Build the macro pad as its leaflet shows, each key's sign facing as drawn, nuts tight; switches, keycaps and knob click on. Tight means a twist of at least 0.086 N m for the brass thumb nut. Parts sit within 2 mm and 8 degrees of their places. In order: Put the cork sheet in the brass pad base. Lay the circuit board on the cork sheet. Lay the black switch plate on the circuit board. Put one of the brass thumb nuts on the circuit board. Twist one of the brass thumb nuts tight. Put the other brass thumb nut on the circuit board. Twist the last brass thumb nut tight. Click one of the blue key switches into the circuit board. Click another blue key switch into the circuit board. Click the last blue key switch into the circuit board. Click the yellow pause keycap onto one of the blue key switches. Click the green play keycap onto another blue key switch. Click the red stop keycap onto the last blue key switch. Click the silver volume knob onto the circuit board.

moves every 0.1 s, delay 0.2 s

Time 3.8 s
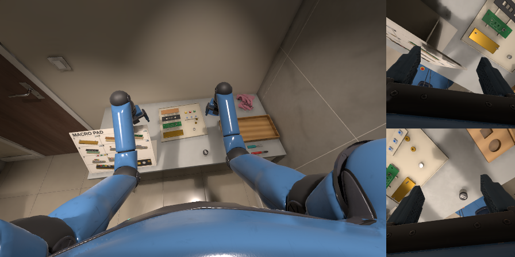C557 R532676385496599509592507461094e544638303 L424669366500599514584492554094e436640285

hold
R500499496501500500500 L501500496500496500500
R501499491502500500500 L502501490501490499500
R503498481504500501500 L504503479502480497500
R504497471506500502500 L505505467503468495500
R506496461508500501500 L507506458504459494500
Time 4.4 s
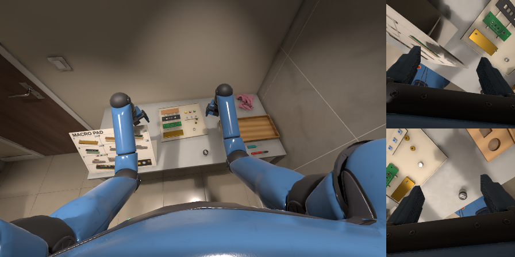C557 R533676380496599513592509461094e545641297 L425669361500599515573490568094e437642279

R507495454510500500500 L509506454504455493500
R507496450511500500500 L509507453505453492500
R507496450511500500500 L508507453505452491500
R507496451511501498500 L508508453505452490500
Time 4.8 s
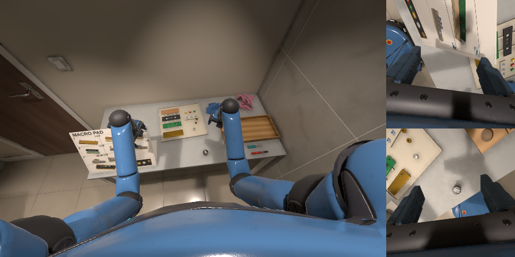C557 R536674362495596527592516463094e548650273 L429672342498598522513479597094e441650259

R507497452511501497500 L509508453505453489500
R506497455510501497500 L509508455505455489500
R505497460509501497500 L508507459505458490500
R505498470507501497500 L506505467504467492500
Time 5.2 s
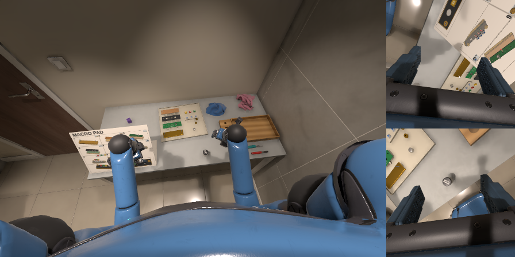C557 R538672342498591542592518465094e551652250 L432675324496596527450475583094e444652239

R503499481504500498500 L503503479503479494500
R501500492502500499500 L502502490501489497500
R500501499 L501502498500496499500
hold
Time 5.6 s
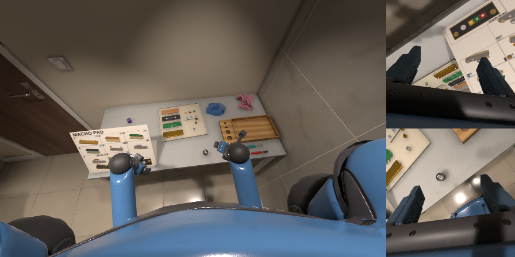C557 R540671331502586550592518466094e557648229 L434677311494595531416478550094e446650219

hold
hold
B502497501
B507491503
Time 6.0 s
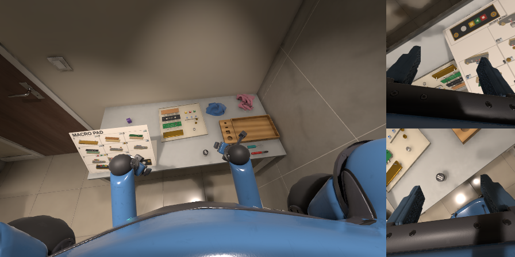C557 R540671330502587550592518465094e557648228 L434678311494595531416478550094e446650218

R501500501 B514482506
B521474509
B527466511
B532459513
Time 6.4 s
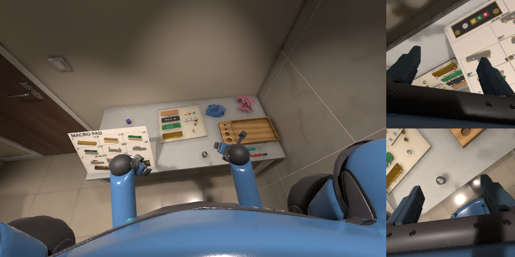C557 R541671331502586551592518466094e557649229 L435677312494595531416478550094e447650219

B535454515
B538452516
B539451516
B539451516
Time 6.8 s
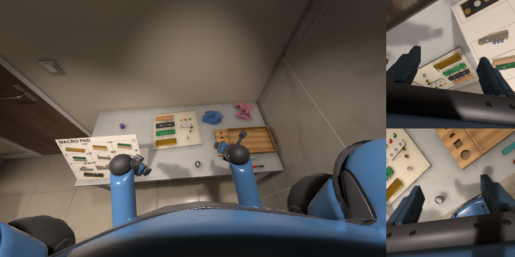C557 R540671330502587550592518465094e554648226 L434677311494595531416478550094e444650216

B538452516
B536455515
B532460513
B527466511
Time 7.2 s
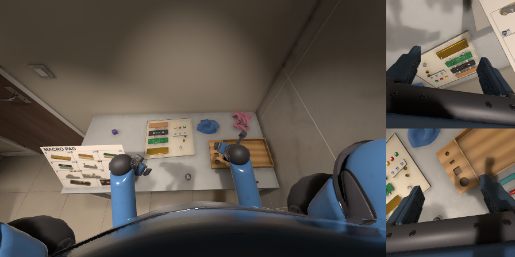C557 R540671330502587550592518465094e557648228 L434678311494595531416478550094e446650218

B521473509
B514481507
B507490503
hold
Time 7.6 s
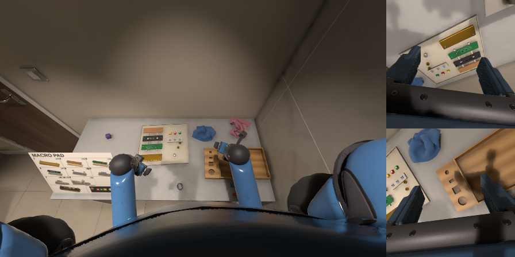C557 R540672330501587550592518465094e555648226 L434677310493595530416478550094e444650216

B500500500
B501499501
B502498501
B503497501
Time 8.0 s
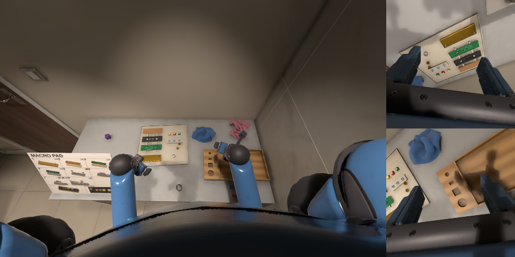C557 R540671331502586550592518465094e557648229 L434677311494595531416478550094e447650219

B503496501
B503495501
B503495501
B504495502
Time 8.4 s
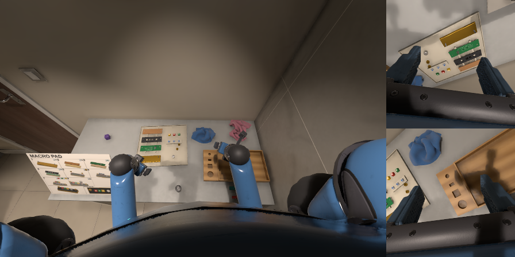C557 R540671330502587550592518465094e557648228 L434678311494595531416478550094e446650218

B505495502
B505494502
B505493502
B506492503
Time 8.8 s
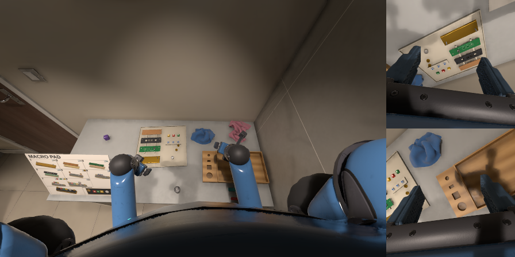C557 R540671331502586550592518465094e557648229 L434677311494595531416478550094e447650219

B506492503
B506492502
B506492502
B506492503
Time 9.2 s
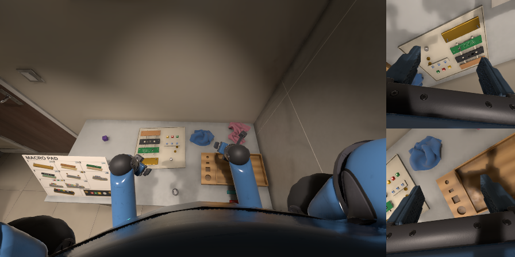C557 R540671330502587550592518465094e556648228 L434677311494595531416478550094e446650218

B506492503
B507492503
B507492503
B506492502
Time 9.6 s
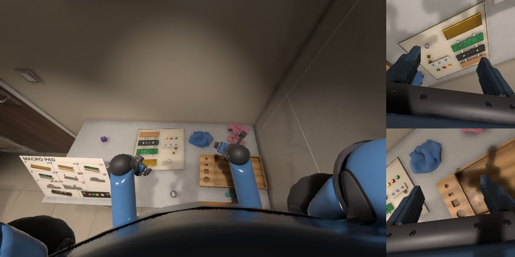C557 R540671331502587550592518465094e557648229 L434677311494595531416478550094e446650219

B506492502
B506492503
B506493503
B505493502
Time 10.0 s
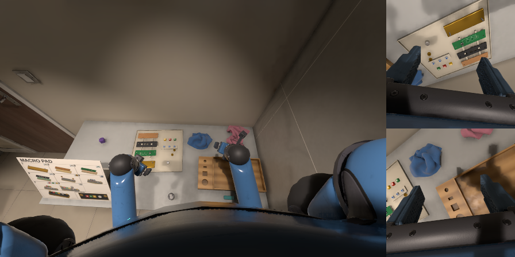C557 R540671331502587550592518465094e557648228 L434677311494595531416478550094e446650218

B505493502
B505494502
B505494502
B504495502
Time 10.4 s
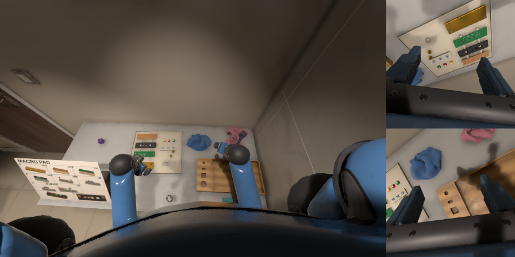C557 R540671331502587550592518465094e557648228 L434677311494595531416478550094e446650218

B503495502
B503496501
B503497501
B502498501
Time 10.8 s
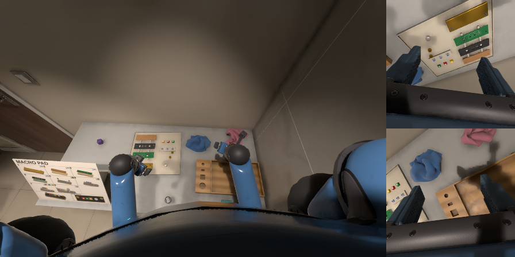C557 R540671331502587550592518465094e557648228 L434678311494595531416478550094e446650218

B501498501
hold
hold
hold
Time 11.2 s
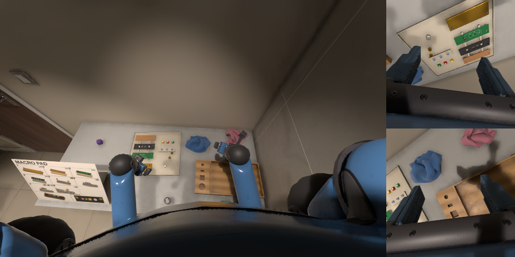C557 R540671330502587550592518465094e557648228 L434678311494595531416478550094e446650218

hold
hold
hold
hold
hold
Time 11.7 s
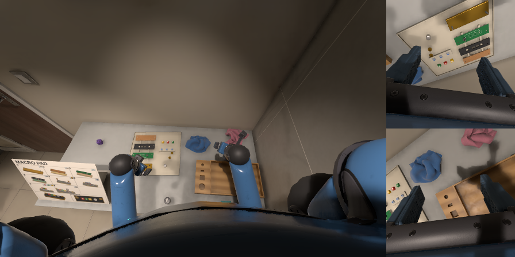C557 R540671331502587550592518465094e557648228 L434678311494595531416478550094e446650218

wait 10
R500501500 L500501500
R500506500e500507500 L500506500e500507500
R500514500e500515500 L500514500e500515500
R500520500e500519500 L500520500e500520500
R500525500e500520498 L500525500e500520498
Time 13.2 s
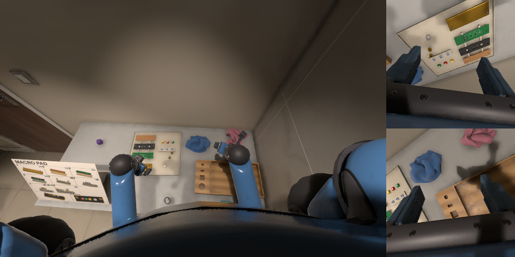C557 R540671331502587550592518465094e557649228 L434678311494595531416478550094e446651218

R500524500e500520498 L500524500e500520498
R500521500e500520499 L500521500e500520499
R500519500e500520500 L500519500e500520500
R500519500e500520500 L500519499e500520500
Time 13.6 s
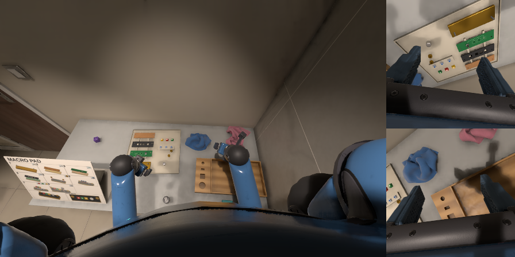C557 R540673331502587550592518465094e557648228 L434679311494595531416478550094e446650218

R500519500e500520500 L500519500e500520500
R500520500e500520500 L500520500e500520500
R500519500e500520500 L500519500e500520500
R500514500e500520502 L500514500e500520502
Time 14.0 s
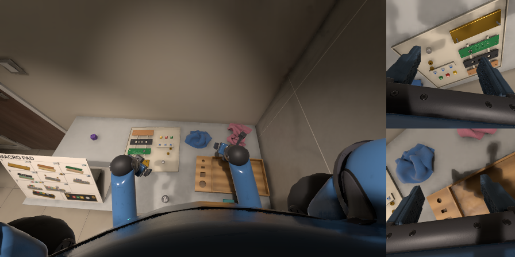C557 R540673331502587550592518465094e557648228 L434679311494595531416478550094e446650218

R500506500e499515503 L500507500e500514503
hold
hold
hold
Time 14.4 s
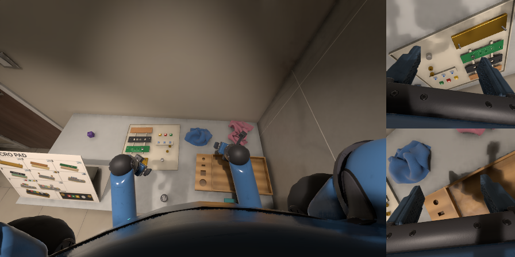C557 R540671331502586550592518465094e557648229 L434677311494595531416478550094e446650218

hold
L498501506500502502460
L496503514500505504500
R500501500 L492506525500509508500
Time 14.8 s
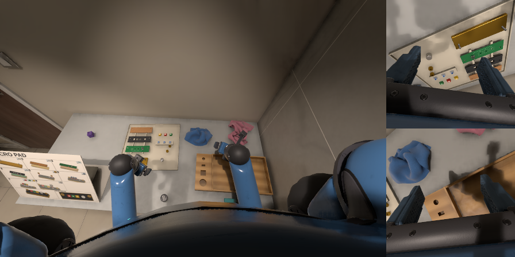C557 R540671331502587550592518465094e557648229 L434678311493595531417478550094e446650219

L489508536499513513500
L486510544497516516500
L485511549495517517500
L485511550492517517500
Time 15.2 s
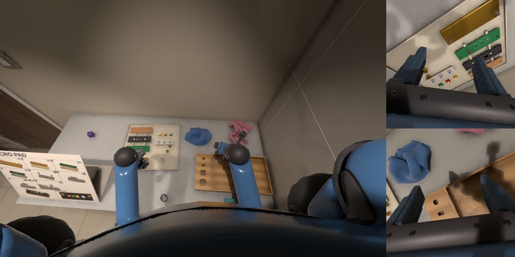C557 R540671331502587550592518465094e557648229 L430681324484594531430467564062e444652233

L485510551490517517500
L484510551488517516500
L484510550485516515500
L485510549483516514500
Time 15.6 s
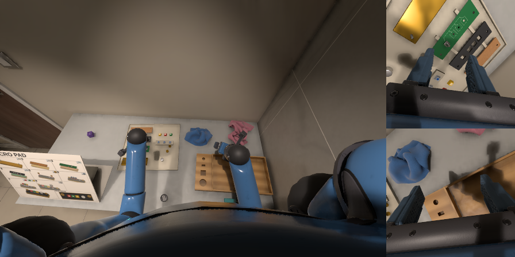C557 R540671331502587550592518465094e557648228 L423686347468591525460463584054e444650258

L486510548483515512500
L487510541484513509500
L489509534485511506500
L491509528487508504500
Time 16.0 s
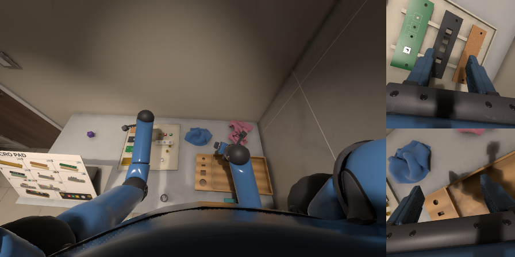C557 R540671330502587550592518465094e557648228 L417691368454588511487481597054e444640285

L493508521491506503500
L495507513494504502500
hold
hold
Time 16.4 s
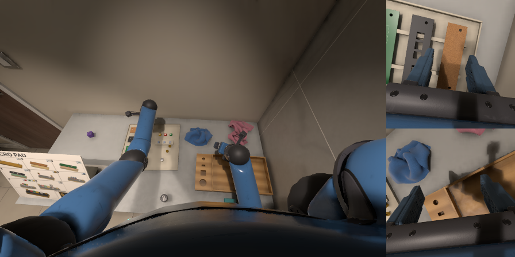C557 R540671330502587550592518465094e557648228 L413694379449586501498498600054e444629299

hold
hold
L499503500
L498507500
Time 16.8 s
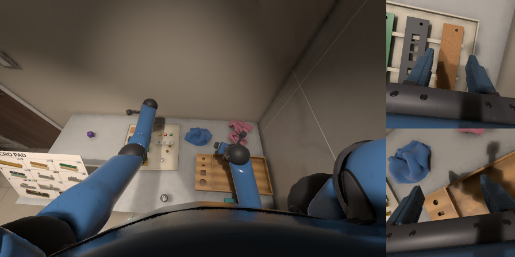C557 R540671331502587550592518465094e557648229 L413695380449586500500500600054e443627303

L496511500
L495514499500500499500
L496514499
L497512500
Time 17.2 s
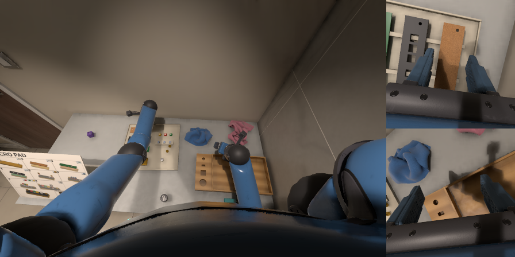C557 R540671330502587550592518465094e557648228 L412698380449586500500500600054e443626303

L499507500
L500503500
hold
L500501500
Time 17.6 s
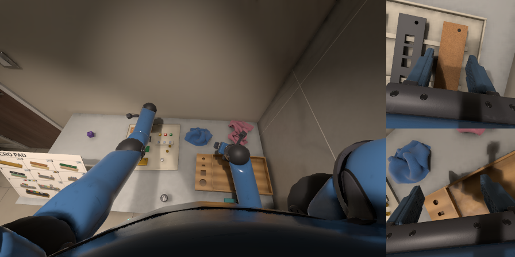C557 R540671331502587550592518465094e557648228 L411703380450586500500500600054e442623306

L500500500500500500460
L500499500500500500460
L500500500500500500460
hold
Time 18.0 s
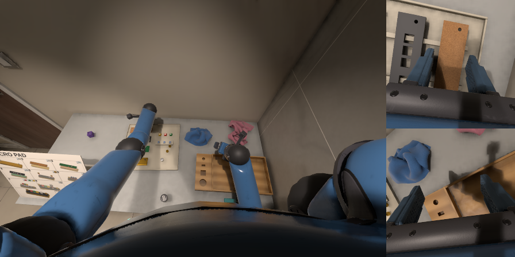C557 R540671331502587550592518465094e557648228 L410704380450586500500500600054e442623306

L500499500500500500460
L500499500500500500490
L500500500500500500490
L500500500500500500490
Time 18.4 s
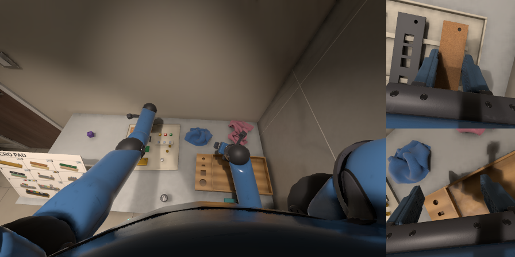C557 R540671331502587550592518465094e557648228 L410704380450586500500500600041e442623306

hold
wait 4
L500494498
L500489496
L501484487
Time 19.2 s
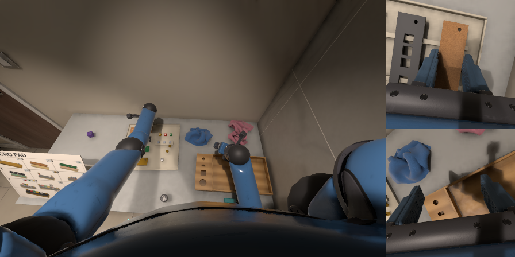C557 R540671331502587550592518465094e557648228 L411704380450586500500500600041e442624305

L501480479
L502484466
L503491453
L504496445
